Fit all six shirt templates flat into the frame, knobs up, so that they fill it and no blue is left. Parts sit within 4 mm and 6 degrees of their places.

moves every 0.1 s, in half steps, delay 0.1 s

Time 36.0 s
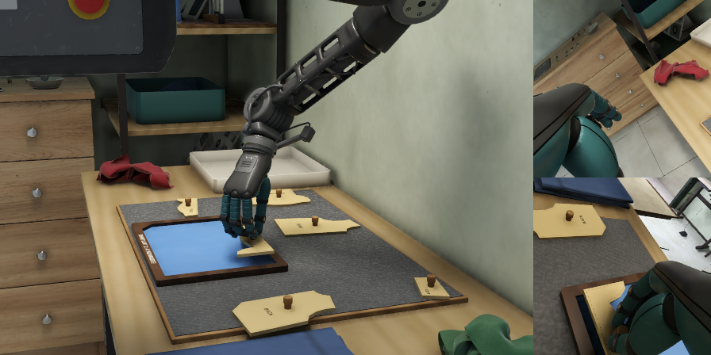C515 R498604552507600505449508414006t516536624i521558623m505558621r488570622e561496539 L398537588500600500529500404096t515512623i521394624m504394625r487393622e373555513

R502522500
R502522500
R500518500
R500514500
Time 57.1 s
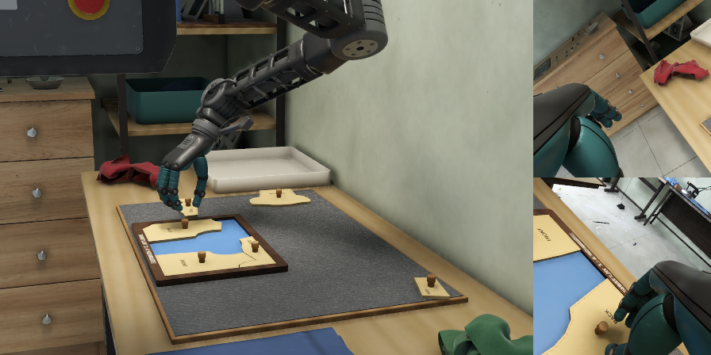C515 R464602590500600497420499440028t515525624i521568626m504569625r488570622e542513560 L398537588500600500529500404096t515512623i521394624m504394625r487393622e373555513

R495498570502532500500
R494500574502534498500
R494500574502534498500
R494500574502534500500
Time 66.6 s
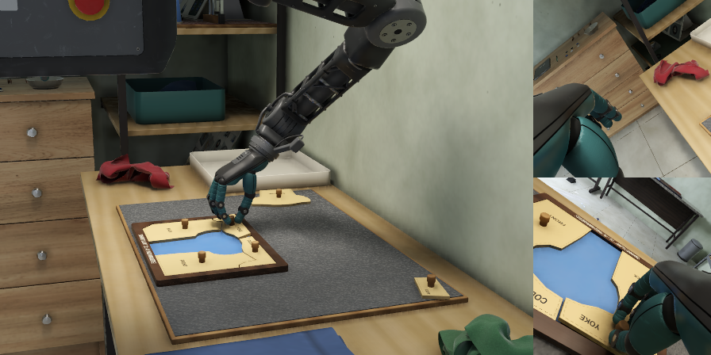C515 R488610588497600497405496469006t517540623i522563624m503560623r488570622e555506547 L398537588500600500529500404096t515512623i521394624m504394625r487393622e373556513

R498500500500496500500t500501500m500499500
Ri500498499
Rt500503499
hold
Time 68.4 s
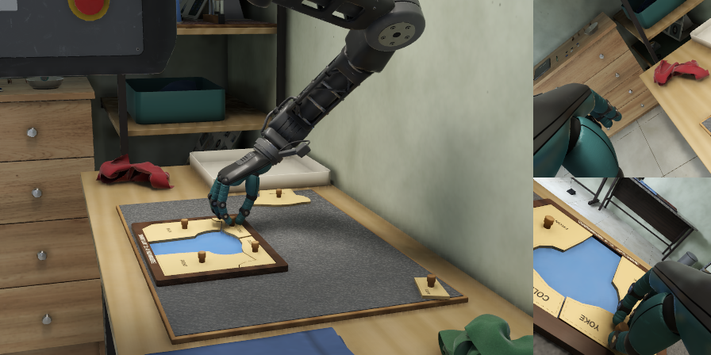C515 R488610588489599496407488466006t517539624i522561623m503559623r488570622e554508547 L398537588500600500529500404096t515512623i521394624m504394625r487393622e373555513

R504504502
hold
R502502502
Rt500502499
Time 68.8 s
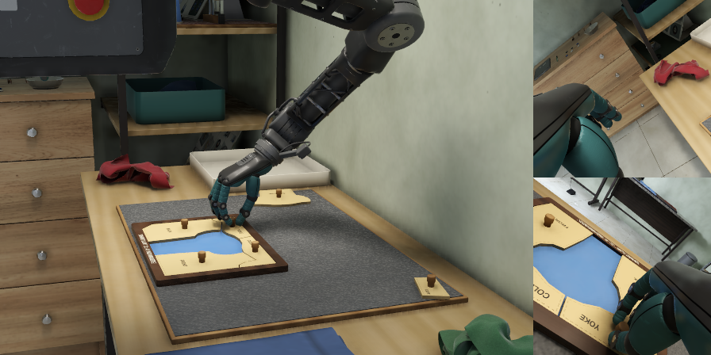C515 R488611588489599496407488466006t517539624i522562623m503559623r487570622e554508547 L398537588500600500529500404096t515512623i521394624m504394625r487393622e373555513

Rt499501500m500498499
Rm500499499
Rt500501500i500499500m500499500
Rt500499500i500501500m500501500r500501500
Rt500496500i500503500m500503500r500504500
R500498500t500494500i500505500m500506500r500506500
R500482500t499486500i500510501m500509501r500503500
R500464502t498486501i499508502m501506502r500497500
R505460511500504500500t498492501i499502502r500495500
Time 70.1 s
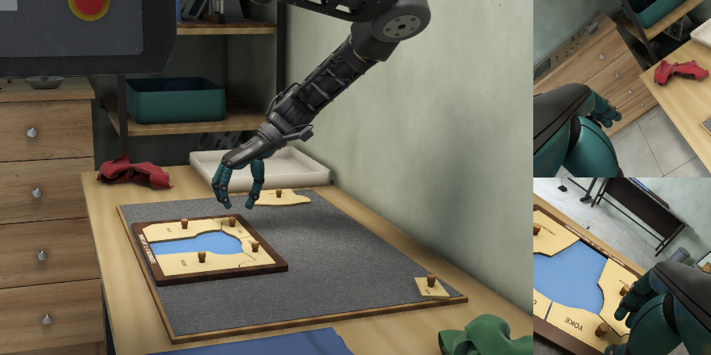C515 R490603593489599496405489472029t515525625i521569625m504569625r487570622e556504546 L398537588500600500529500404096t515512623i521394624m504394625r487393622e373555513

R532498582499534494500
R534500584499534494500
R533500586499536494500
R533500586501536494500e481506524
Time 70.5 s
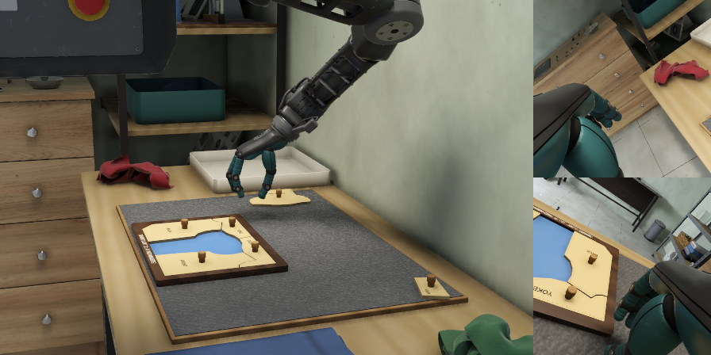C515 R497602609492600497400492495029t515525625i521568625m504569625r487570622e554506549 L398537588500600500529500404096t515512623i521394624m504394625r487393622e373555513

R534500584501534494500
R534498584501534494500
R534500584501534494500
R530502575501532492500
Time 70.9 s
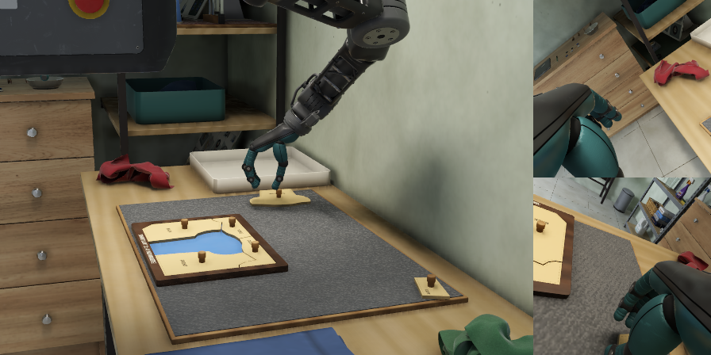C515 R504602628496600498402496521029t515525625i521568625m504569625r487570622e549508554 L398537588500600500529500404096t515512623i521394624m504394625r487393622e373555513

R525506567503528494500
R521510552503522494500
R516512538500516496500
R510512523500510498500
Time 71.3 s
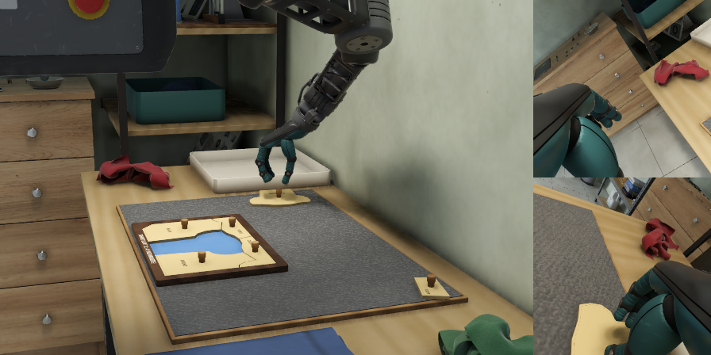C515 R510603642499600499409500540029t515525625i521568625m504569625r487570622e544511559 L398537588500600500529500404096t515512623i521394624m504394625r487393622e373555513

R505510513502506498500
R501506506
hold
hold
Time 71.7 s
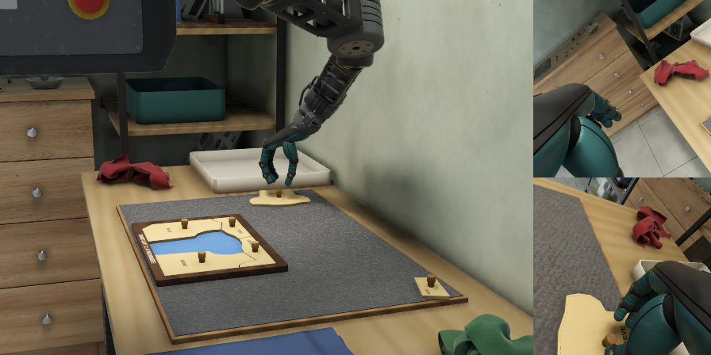C515 R511605646501600499411501545029t515525625i521568625m504569625r487570622e541513561 L398537588500600500529500404096t515512623i521394624m504394625r487393622e373555513

hold
R502518498
R500534498
R498536498
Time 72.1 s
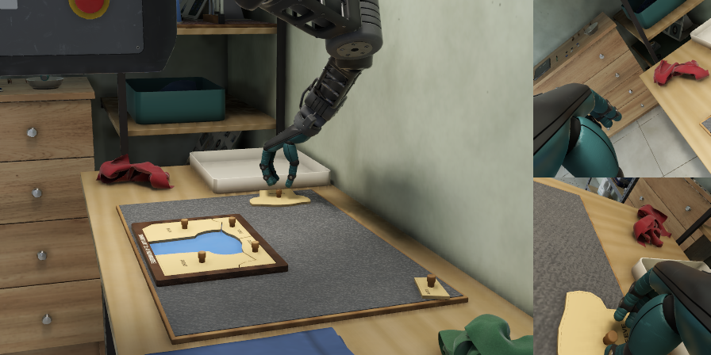C515 R511607646501600499411501545029t515525625i521568625m504569625r487570622e541513561 L398537588500600500529500404096t515512623i521394624m504394625r487393622e373555513

R500526500
R502514500
hold
hold
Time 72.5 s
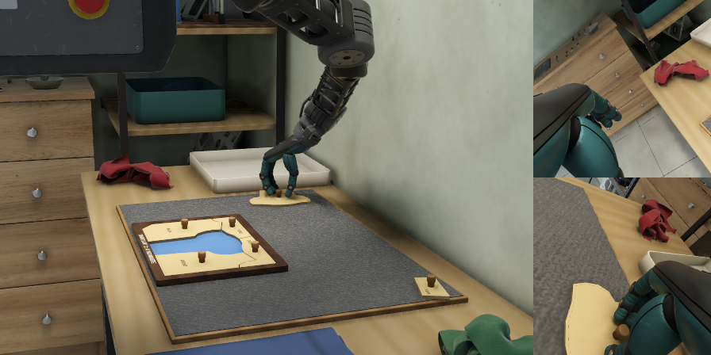C515 R511612646501600499411501545029t515525625i521568625m504569625r487570622e538517562 L398537588500600500529500404096t515512623i521394624m504394625r487393622e373555513

R500500500t500504500i500498500m500498500
Rt500506499i501496499m500496498
Rt500506499m500496499
Rt500506499i501496499m500496498
Rt500505500i500496499m500496499
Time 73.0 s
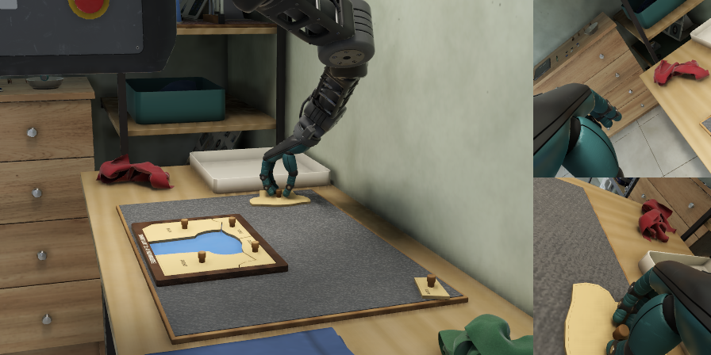C515 R511612646501600500411501545019t515531624i522565625m504565624r487570622e538517562 L398537588500600500529500404096t515512623i521394624m504394625r487393622e373555513

Rt501504500i500496499m500496499
Rt501505500i500496499m500497499
Rt501505499i500496499m500497498
Rt501505499m500497498
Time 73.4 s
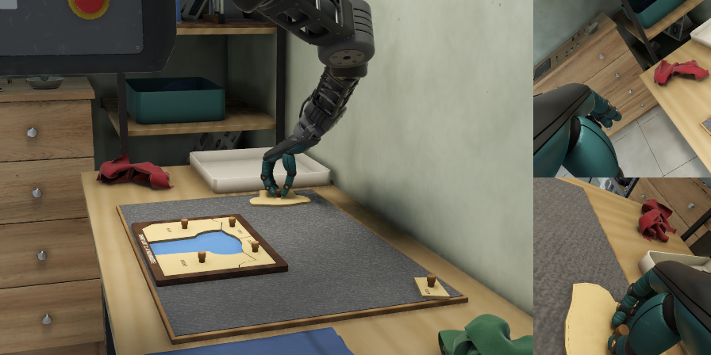C515 R511612646501600500411501545009t516536624i522560623m504561622r487570622e538517562 L398537588500600500529500404096t515512623i521394624m504394625r487393622e373555513

Rt501507499i499497499m500497499
Rt500507498i499496498
Rt499507498i499497499
R500498500t499507498
R500486502
R500472502
R500458500
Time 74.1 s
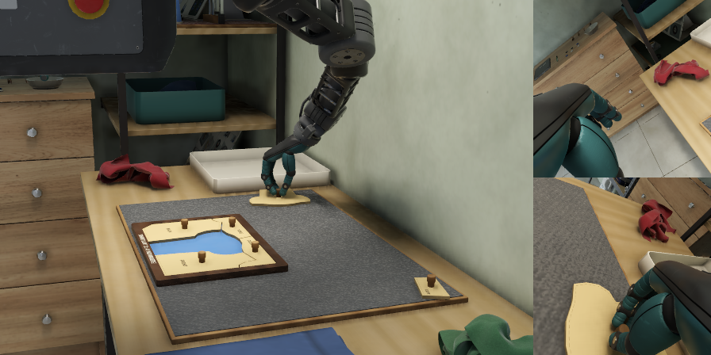C515 R511611646501600500411501545005t516539624i521559623m504560622r487570622e538516562 L398537588500600500529500404096t515512623i521394624m504394625r487393622e373555513

R500454498
R500468500
R500488500
hold
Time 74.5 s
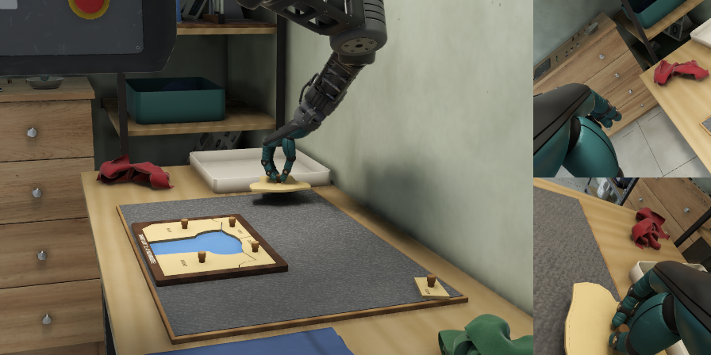C515 R511603646501600500411501545005t516539624i521559623m504560622r487570622e542511560 L398537588500600500529500404096t515512623i521394624m504394625r487393622e373555513

hold
R497496492500494500500
R492494481500488500500
R487494469500480500500
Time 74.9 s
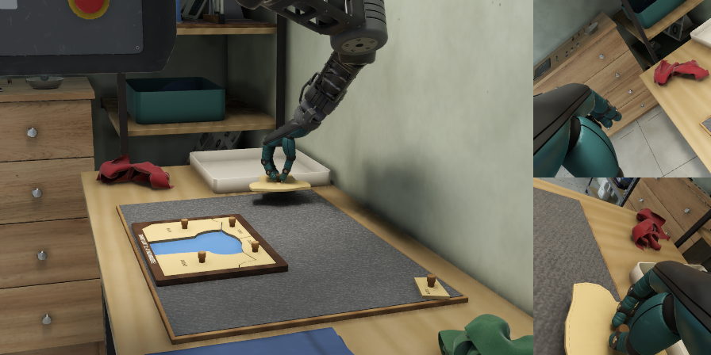C515 R511603645501600500410501544005t516539624i521559623m504560622r487570622e543511560 L398537588500600500529500404096t515512623i521394624m504394625r487393622e373555513

R484496458500474500500
R477498449500468500500
R476500443500464500500
R474500439498462500500
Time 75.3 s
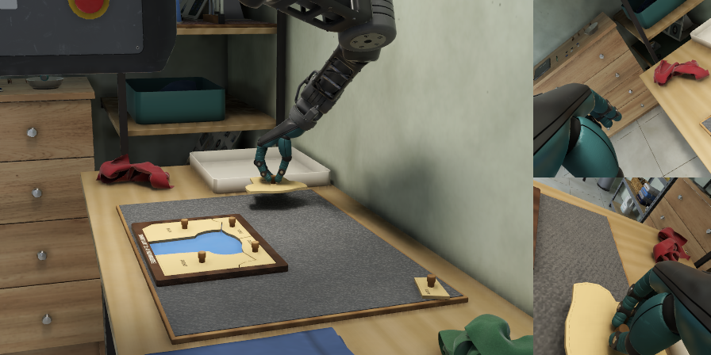C515 R507602637501600500404501527005t516539624i521559623m504560622r487570622e546509557 L398537588500600500529500404096t515512623i521394624m504394625r487393622e373555513

R474498439498462500500
R474500439500462500500
R474500437500462500500
R474500437498462502500
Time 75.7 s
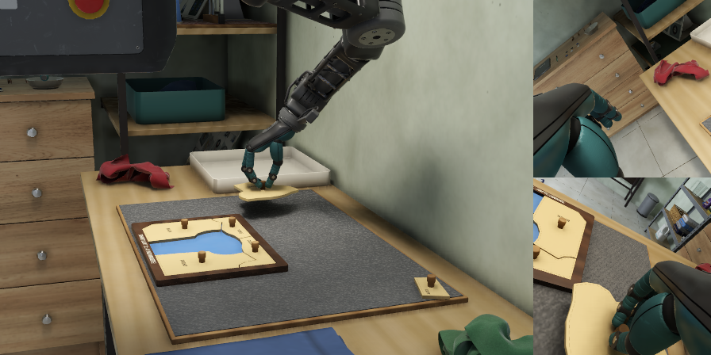C515 R502602624501600500400501499005t516539624i521559623m504560622r487570622e549507555 L398537588500600500529500404096t515512623i521394624m504394625r487393622e373555513

R474500439498460502500
R474500439500462500500
R474500439500462500500
R474500439500462500500
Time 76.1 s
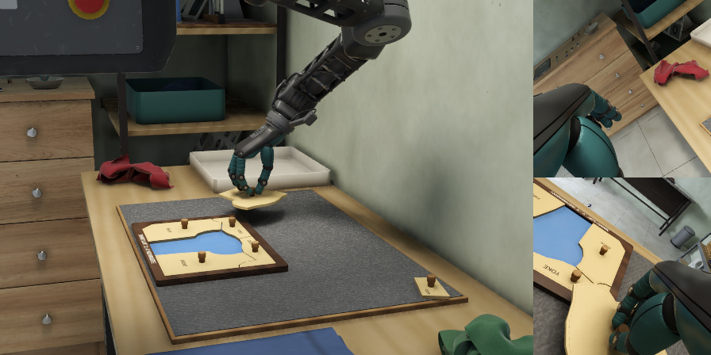C515 R496602610501600501404501471005t516539624i521559623m504560622r487570622e551506553 L398537588500600500529500404096t515512623i521394624m504394625r487393622e373555513

R474500439500462500500
R474500439500462500500
R474500439498462500500
R474500439498462500500
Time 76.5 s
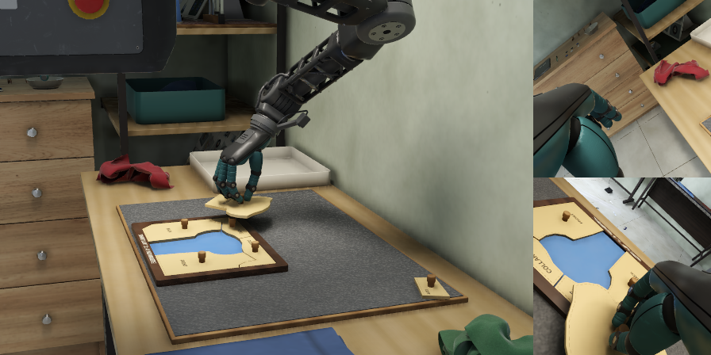C515 R491602597501600501416501445005t516539624i521559623m504560622r487570622e552506552 L398537588500600500529500404096t515512623i521394624m504394625r487393622e373555513

R474500439500462500500
R474500439500462500500
R474498439500462500500
R474498439500462500500
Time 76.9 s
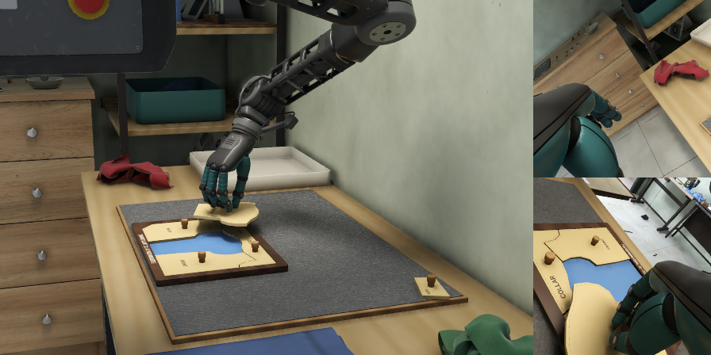C515 R486602584500600501435501424005t516539624i521559623m504560622r487570622e552506552 L398537588500600500529500404096t515512623i521394624m504394625r487393622e373555513

R474500439498462498500e491502513
R475502445498466498500
R479504454500470500500
R486508462500476500500
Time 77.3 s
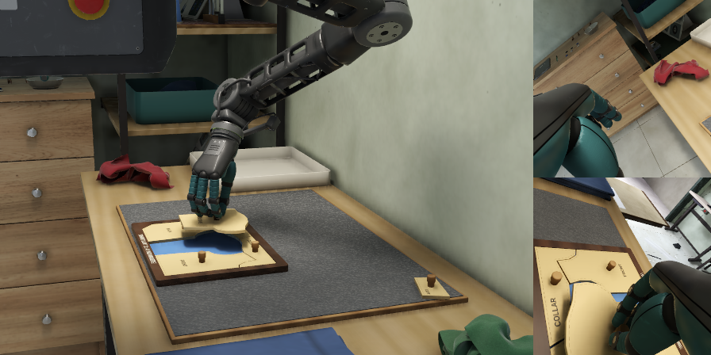C515 R480602572501600502458502409005t516539624i521559623m504560622r487570622e550507554 L398537588500600500529500404096t515512623i521394624m504394625r487393622e373555513

R489510471500482500500
R492510481498490500500
R495510489498494500500
hold
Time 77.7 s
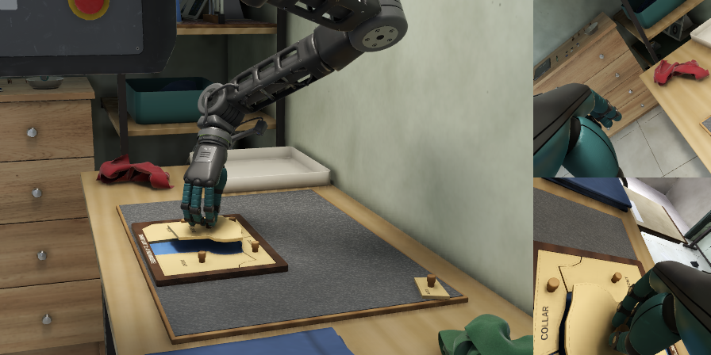C515 R478604565500600501471501404005t516539624i521559623m504560622r487570622e548509555 L398537588500600500529500404096t515512623i521394624m504394625r487393622e373555513

hold
hold
R500510500
R502522500502500500500
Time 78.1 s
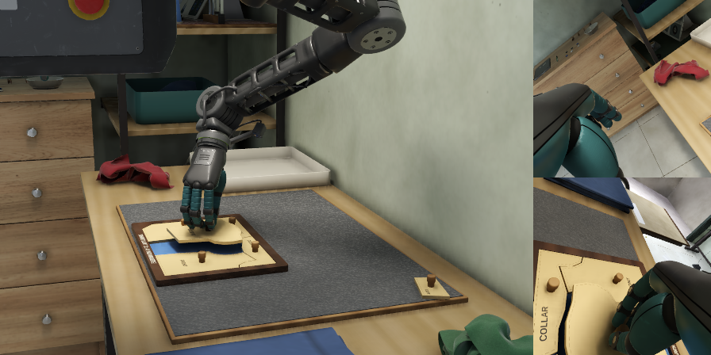C515 R478604564500600501472501404005t516539624i521559623m504560622r487570622e548509555 L398537588500600500529500404096t515512623i521394624m504394625r487393622e373555513

R500524500
R500518500
R500512500
R502510500
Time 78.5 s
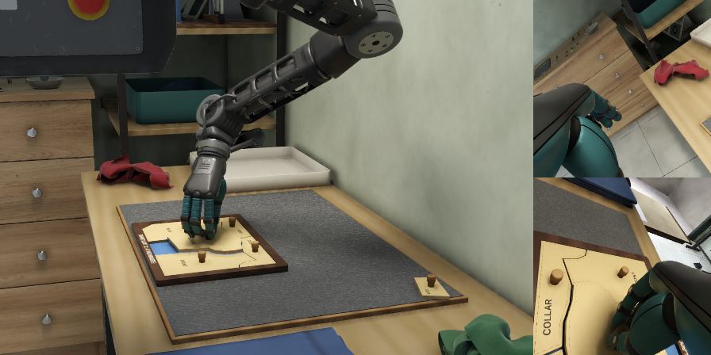C515 R478609565500600502472502404005t516539624i521559623m504560622r487570622e547511556 L398537588500600500529500404096t515512623i521394624m504394625r487393622e373555513

hold
R502504502
hold
R500504500
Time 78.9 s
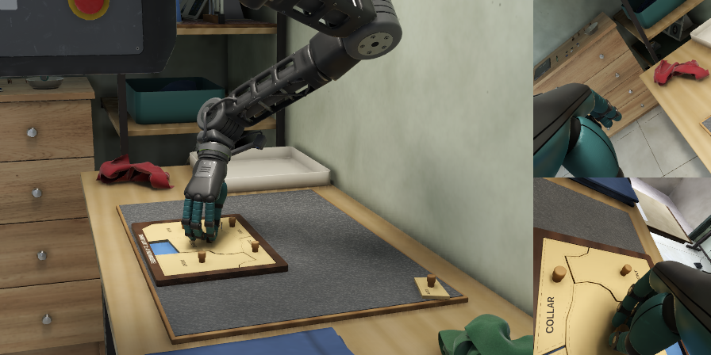C515 R478610565500600502472502404005t516539624i521559623m504560622r487570622e546512556 L398537588500600500529500404096t515512623i521394624m504394625r487393622e373555513

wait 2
Rt500505498i500498499m500498499
Rt500502500i500499500m500499500
Rt500499500i500501500m500501500r500501500
R500498500t500497500i500503500m500503500r500504500
R500482500t500495499i500505500m500505500r500506500
R502466500t500487500i500510501m500510502r500503500
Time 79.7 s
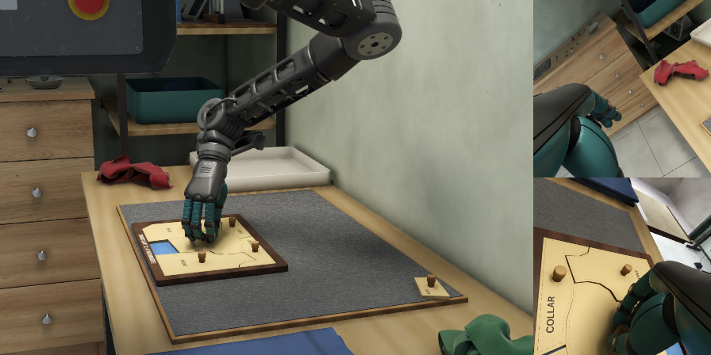C515 R478610565500600502472502404010t516536624i522561623m503562622r487572622e546512556 L398537588500600500529500404096t515512623i521394624m504394625r487393622e373555513

R513462495500498500500t500489501i500507502m500507503r500498500
R526468487500494500500i500503502m501502503r500495500
R545478476500488500500m501499501
R562488468500482500500i499500500
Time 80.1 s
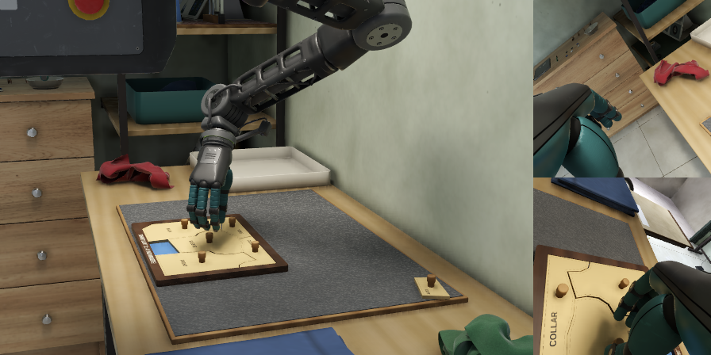C515 R482603563500600502475502403029t515525625i522568625m504569625r487571622e550508553 L398537588500600500529500404096t515512623i521394624m504394625r487393622e373555513

R579496458498478500500
R589498453498476500500i500501500m500501500
R593500451498476498500
R593500451500476498500
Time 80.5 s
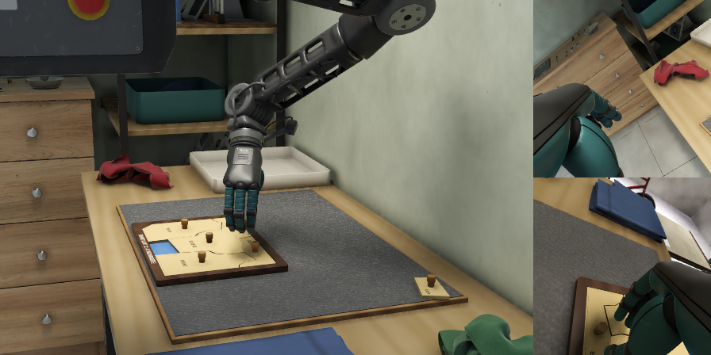C515 R499602554500600502491502400029t515524625i521569625m504569625r487570622e557501545 L398537588500600500529500404096t515512623i521394624m504394625r487393622e373555513

R593500451500474500500
R595500451498474500500
R593500451498476498500
R593500451500476498500
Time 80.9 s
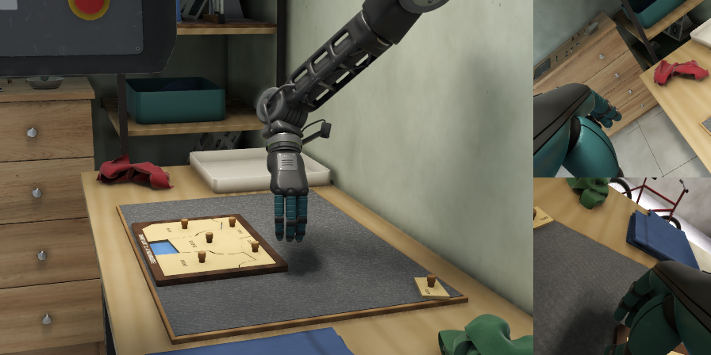C515 R519602544500600501509501400029t515524625i521569625m504569625r487570622e563491534 L398537588500600500529500404096t515512623i521394624m504394625r487393622e373555513

R593500453500474500500
R593500453500474500500
R593500451498476500500e506462458
R593500451498476498500
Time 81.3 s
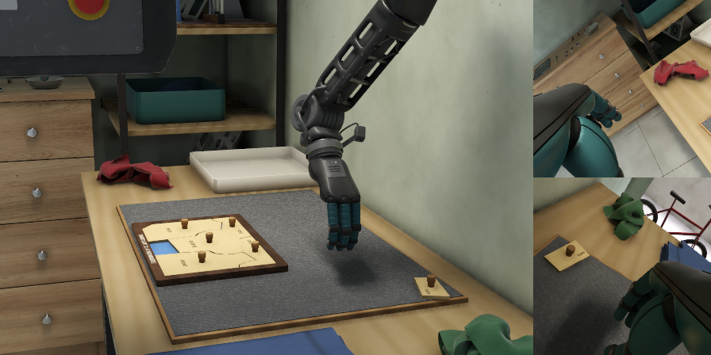C515 R538602534499600501527501404029t515524625i521569625m504569625r487570622e566482525 L398537588500600500529500404096t515512623i521394624m504394625r487393622e373555513

R593500453500474498500
R591500453500474500500
R583502456500478500500
R572504461500482500500
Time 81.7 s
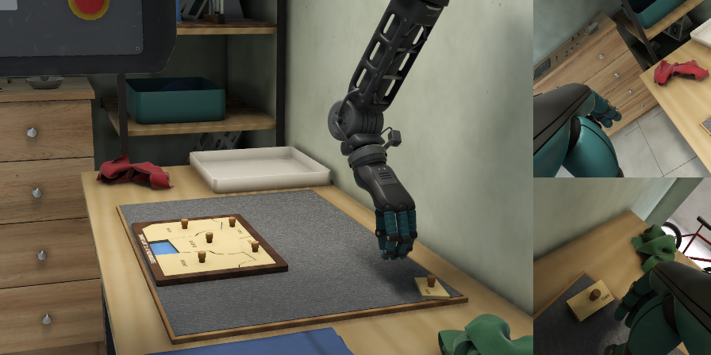C515 R558602524499600501545501410029t515524625i521569625m504569625r487570622e566473518 L398537588500600500529500404096t515512623i521394624m504394625r487393622e373555513

R557506472500484500500
R542510478500488498500
R527510487500494498500
R515508491500496500500
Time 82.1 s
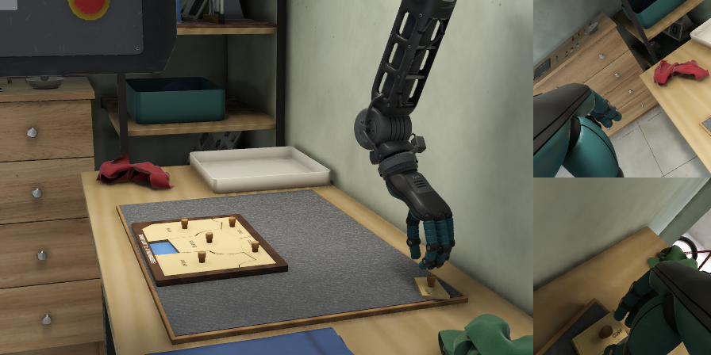C515 R569604518499600501553501416029t515524625i521569625m504569625r487570622e566470516 L398537588500600500529500404096t515512623i521394624m504394625r487393622e373555513

R506506497
R502502500
hold
hold
R500518500
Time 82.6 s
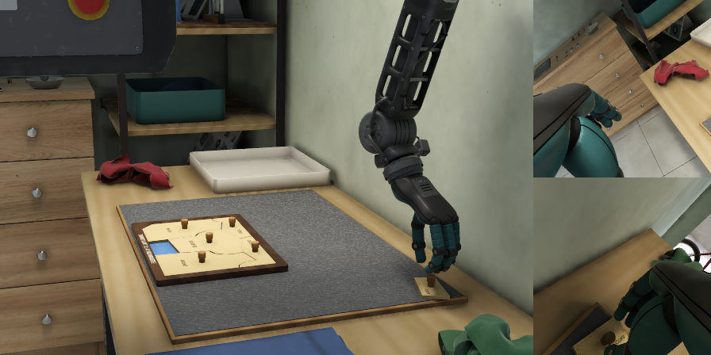C515 R571604517499600501555501416029t515524625i521569625m504569625r487570622e566470517 L398537588500600500529500404096t515512623i521394624m504394625r487393622e373555513

R498534500
R498536500
R500526500
R502514500
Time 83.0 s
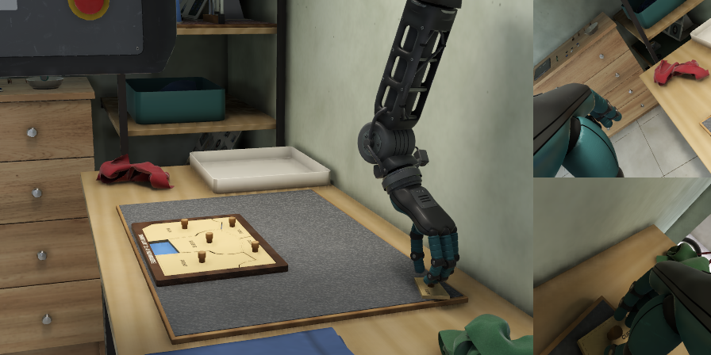C515 R570610517499600501555501416029t515524625i521569625m504569625r487570622e566475520 L398537588500600500529500404096t515512623i521394624m504394625r487393622e373555513

R500504500
hold
hold
Rt500505500i500498500m499498500
Rt500506499i501496499m499496499
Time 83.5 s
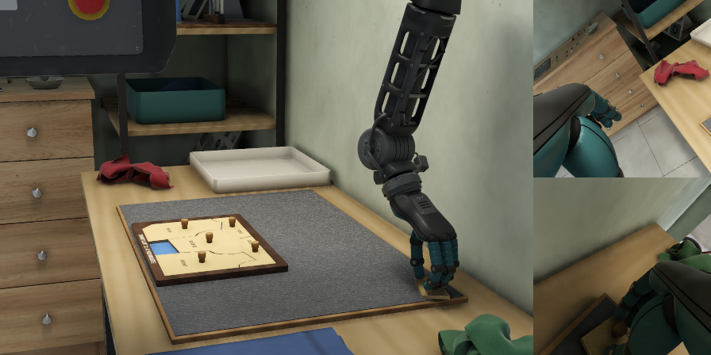C515 R570612517499600501555501416029t515524625i521569625m504569625r487570622e566477521 L398537588500600500529500404096t515512623i521394624m504394625r487393622e373555513

Rt500507499
Rt500506499i501496499m500496499
Rt500505499i500496499m500496498
Rt500505499
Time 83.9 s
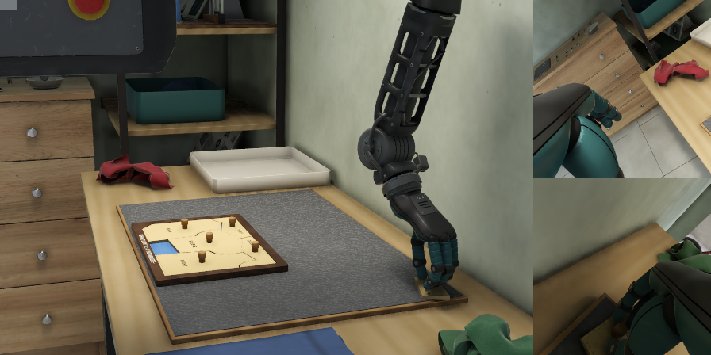C515 R570612517499600501555501416018t516532624i522565624m503565624r487570622e566477521 L398537588500600500529500404096t515512623i521394624m504394625r487393622e373555513

Rt501505500i499496499m501496499
Rt501504500m501497499
Rt501504500i500497499m500497499
Rt500506499i500496499m500497499
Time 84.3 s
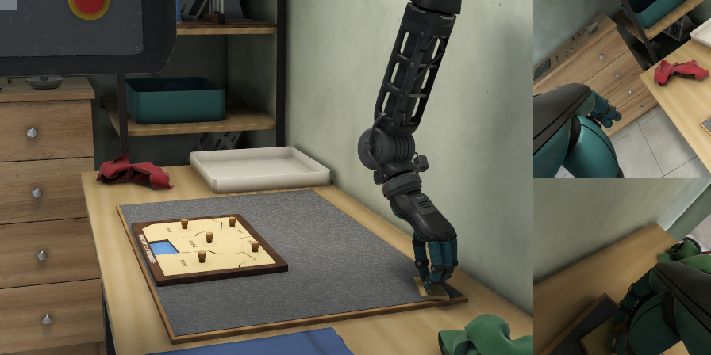C515 R570612517499600501555501416009t516537624i522561623m504560622r487570622e566477521 L398537588500600500529500404096t515512623i521394624m504394625r487393622e373555513

Rt500507498m500497499
Rt499507498m500497499
R500498500
R500486500
R500472500e500478478
